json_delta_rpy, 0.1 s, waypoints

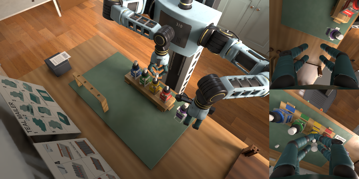R 319 86 999, 0 0 -100, -51 86 0, 0, tips 18 -5 128, 19 6 128, -19 15 131, -19 -15 131. L 432 364 1025, -1 0 -100, -94 -35 1, 30, tips 19 24 131, 19 -23 131, -19 -23 131, -19 23 131. Base. Camera 803 404 1659, -40 -40 -83, -71 70 1

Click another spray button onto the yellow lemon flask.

{"right": {"position": {"x": -1.0, "y": -1.5, "z": -6.7}, "rotation": {"roll": 0.2, "pitch": 0.4, "yaw": -0.1}, "thumb": {"thumb_x": 0.0, "thumb_y": 5.6, "thumb_z": -2.8}, "index": {"index_x": 0.0, "index_y": -10.4, "index_z": -4.8}, "middle": {"middle_x": 0.0, "middle_y": -19.8, "middle_z": -8.9}, "ring": {"ring_x": 0.0, "ring_y": 20.8, "ring_z": -8.8}}, "left": {"position": {"x": -0.1, "y": -0.3, "z": -0.1}, "thumb": {"thumb_x": 0.0, "thumb_y": -0.1, "thumb_z": 0.0}, "index": {"index_x": 0.0, "index_y": -0.1, "index_z": -0.1}, "middle": {"middle_x": 0.0, "middle_y": -0.3, "middle_z": 0.1}, "ring": {"ring_x": 0.0, "ring_y": -0.6, "ring_z": 0.0}}, "base": {"forward": 0.6, "left": 0.0, "turn_left": 0.0}}
